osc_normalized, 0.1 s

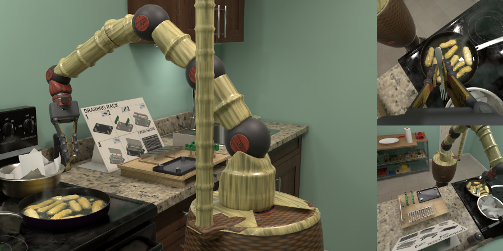R 509 347 184, -47 5 -88, 18 98 -4, 13. Base. Camera -945 851 579, 82 -54 -20, -55 -83 0

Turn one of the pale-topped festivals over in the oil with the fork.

[-0.062, 0.104, -0.017, 0.012, 0.093, -0.069, 1.00, 0.000, 0.000, 0.000]
